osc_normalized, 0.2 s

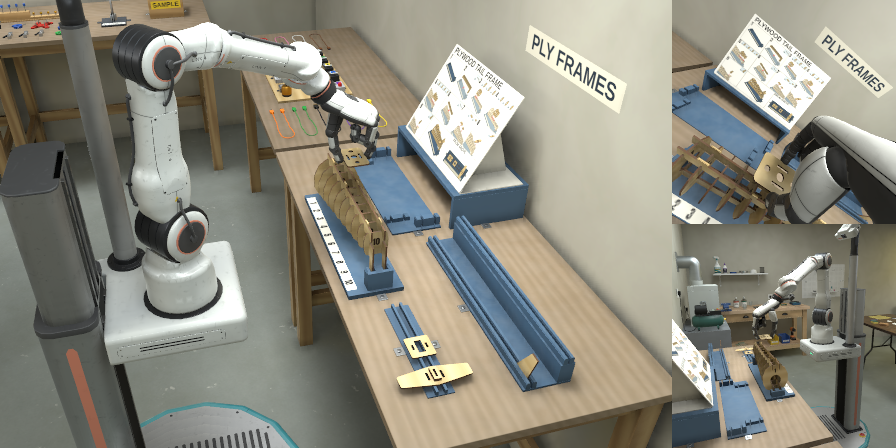R 526 257 256, 2 -1 -100, 100 1 2, 34, tips 22 27 176, 22 101 178, 9 64 89, -15 61 80, -31 59 72. Base. Camera 101 -1164 1051, 21 80 -56, 97 -26 0

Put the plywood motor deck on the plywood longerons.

[-0.013, 0.299, -0.047, 0.000, 0.000, 0.000, 0.72, 0.000, 0.000, 0.000, 0.000, 0.000, 0.000, 0.000, 0.000, 0.000, 0.000, 0.000, 0.000, 0.000, 0.000, 0.000, 0.000, 0.000, 0.000]
